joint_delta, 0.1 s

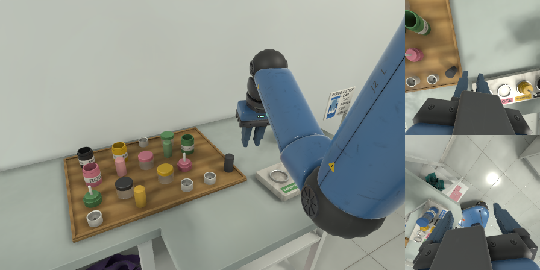R joints 0 38 77 0 -115 10, 637 -213 205, 0 0 -100, -17 -99 0, 94. L joints 12 8 104 0 -97 1, 519 309 98, 24 5 -97, 22 -98 1, 22. Torso joints 764. Base. Camera -103 397 475, 86 6 -51, 8 -100 1

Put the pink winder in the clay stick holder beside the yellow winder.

L563516481492501509500 B500500500
